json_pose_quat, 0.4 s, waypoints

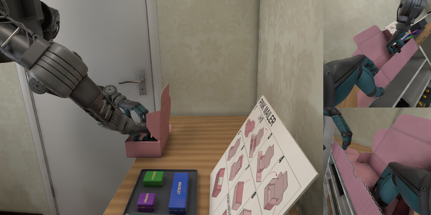R 463 3 834, 20 18 -96, 89 38 26, 0, tips 21 43 81, 18 43 123, 6 44 75, -10 40 66. L 413 179 869, 38 -27 -88, -71 53 -47, 44, tips 15 -17 125, 21 -76 126, 4 -76 126, -12 -77 122. Base. Camera 535 -976 1283, -1 96 -28, 100 -1 -7
{"right": {"position": [0.463, 0.003, 0.834], "rotation": [0.036, 0.542, 0.829, 0.132], "gripper": 0.000, "thumb": [0.021, 0.043, 0.081], "index": [0.018, 0.043, 0.123], "middle": [0.006, 0.044, 0.075], "ring": [-0.010, 0.040, 0.066]}, "left": {"position": [0.413, 0.179, 0.869], "rotation": [0.113, -0.438, 0.866, -0.213], "gripper": 0.044, "thumb": [0.015, -0.017, 0.125], "index": [0.021, -0.076, 0.126], "middle": [0.004, -0.076, 0.126], "ring": [-0.012, -0.077, 0.122]}, "base": [0.000, 0.000, 0.000]}

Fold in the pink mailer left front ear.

{"right": {"position": [0.458, 0.001, 0.820], "rotation": [0.033, 0.543, 0.830, 0.124], "thumb": [0.022, 0.045, 0.081], "index": [0.017, 0.049, 0.125]}, "left": {"position": [0.412, 0.179, 0.866], "rotation": [0.112, -0.438, 0.866, -0.213], "thumb": [0.015, -0.018, 0.125]}}
